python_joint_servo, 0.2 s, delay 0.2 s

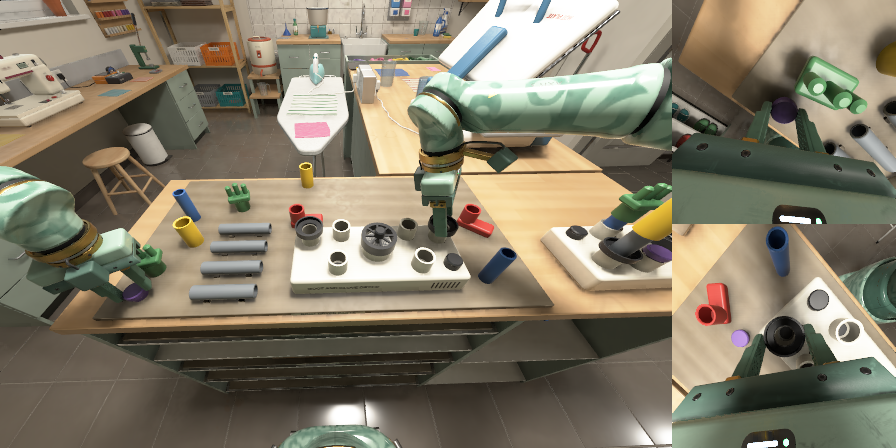R joints 120 34 -112 98 -116 122 -43, 471 -227 113, -17 -29 -94, -86 50 0, 54. L joints 119 82 -116 125 -122 100 -139, 379 375 41, 0 0 -100, 50 -87 0, 35. Torso joints 293. Base. Camera 164 -3 429, 69 -2 -72, -3 -100 0
right.servo_j([2.091, 0.599, -1.948, 1.711, -2.033, 2.126, -0.748])
right.gripper.move(0.054)
left.servo_j([2.071, 1.425, -2.017, 2.176, -2.135, 1.750, -2.421])
left.gripper.move(0.035)
torso.move(0.293)
base.move(0.000, 0.000, 0.000)

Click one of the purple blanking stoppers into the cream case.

right.servo_j([2.089, 0.601, -1.947, 1.715, -2.034, 2.124, -0.744])
right.gripper.move(0.068)
left.servo_j([2.110, 1.422, -1.987, 2.175, -2.122, 1.830, -2.449])
left.gripper.move(0.025)
